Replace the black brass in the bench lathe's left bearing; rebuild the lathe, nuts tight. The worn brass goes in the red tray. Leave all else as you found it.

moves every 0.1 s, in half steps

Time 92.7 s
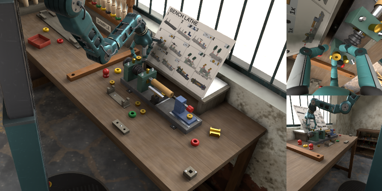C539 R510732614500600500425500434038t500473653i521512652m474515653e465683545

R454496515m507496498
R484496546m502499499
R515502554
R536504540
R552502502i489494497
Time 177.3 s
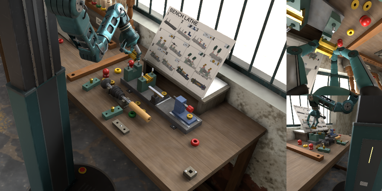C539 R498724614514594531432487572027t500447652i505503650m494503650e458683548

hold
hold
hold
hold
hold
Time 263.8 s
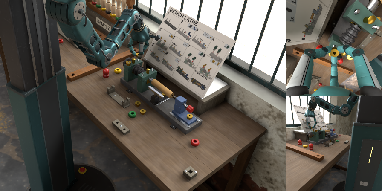C539 R508727615500600500425500434020t500483652i516509652m484509652e465688547

R500510500
R498510501500500500500
R500510500
R500512500
R500512500
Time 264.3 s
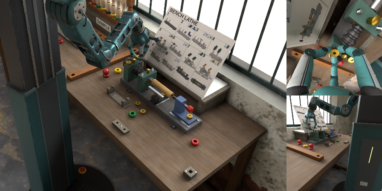C539 R508730615500600500425500434020t500483652i516509652m484509652e465689546

R500508500
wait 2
Rt500514493i482490490m518490490
Rt500501499i498499499m502499499
R498500499t500499500i501500500m499500500
R501500498t500499500i501501500m499501500
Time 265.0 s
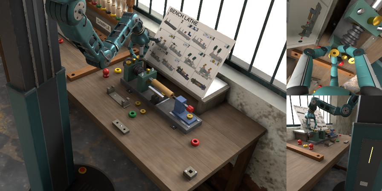C539 R508730615500600501425501434024t500481652i517510652m482510652e465689546

R520500488t500499500i501501500m499501500
R538498481t500498500i502501500m498501500
R545498496t500494500i504502500m498501499
R537500521t500494500i504502500
R507502546499500498500m510494496
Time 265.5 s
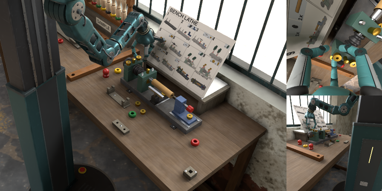C539 R514730616500600500425500434040t500475652i521512652m469518654e469687548

R473502553m512493496
R452500530i501501500m507496498
R452498493m501499500
R461500459i499499500m499500501
R473500441501500504500
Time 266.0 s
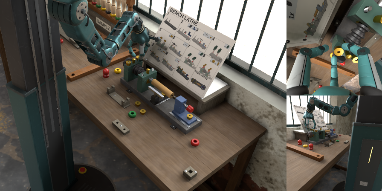C539 R507731616500600500426500433038t500474652i526515653m478513652e465688548

R514496454i493496498
R548500480i497499499
R557504509
R542502532
R506500550m511494498
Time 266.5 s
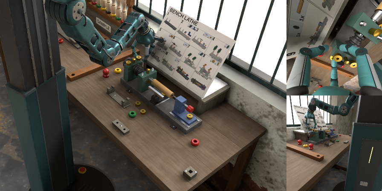C539 R515730617500600500426500433042t500474652i522513652m469518654e469687548

R469500552m514492497
R449498527m507496498
R454498490m501499500
R461502459
R474502443m498501501
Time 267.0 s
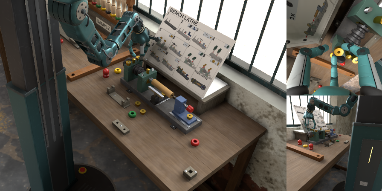C539 R508731616500600501426501433037t500474652i526515653m478512652e465688548

R512498455i493496498
R546500479i498499500
R554504508
R542502532
R506500550i501500500m510494497
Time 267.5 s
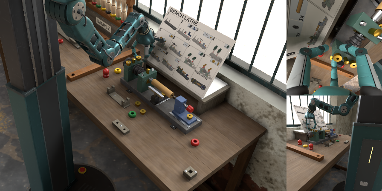C539 R515730617500600501426500433042t500474652i522513653m469518655e469687548

R469500552m514492496
R449500527m507496498
R454498490m501499500
R461502459
R476502444i493496498m498501501
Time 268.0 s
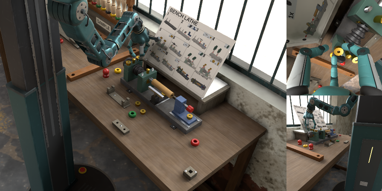C539 R508731618500600500426500433039t500474652i528516654m479512652e465688548

R515498456i492496498
R548500478i498499499
R554502508
R542502532
R506502550m511494497
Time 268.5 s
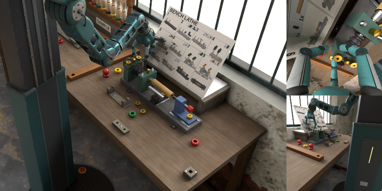C539 R515731617500600501426500433042t500474652i522513652m469518655e469687548

R469502552i500500501m514492496
R449498527m507496498
R454498490m501499500
R461502459i498499499m499501501
R474502443i495497498
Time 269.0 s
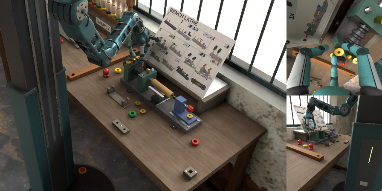C539 R507731616500600501426501433037t500474652i526515654m478512652e465688548

R512498455i493496497
R546500479i498499499
R554502508
R542502532
R506502550m510494497
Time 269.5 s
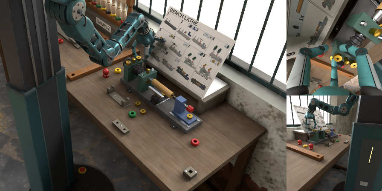C539 R515731617500600500426500433041t500474652i522513652m470518655e469687548

R469502552m514492496
R451498526m506496497
R453498488m501500499
R461502459m498501501
R471502442
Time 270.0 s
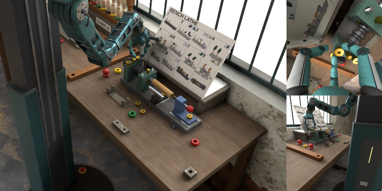C539 R509731618500600500426500433039t500474652i528516654m479512651e465688548

R510496456i493496498
R546500479i498499499
R556502507i499500500
R544502529
R511502540m510494497
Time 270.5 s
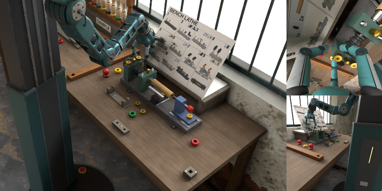C539 R515731617500600501426500433042t500474652i522513652m468518655e469687548

R479502537m514492496
R475498522
R487498506m501499500
R496500501
Rm498501501
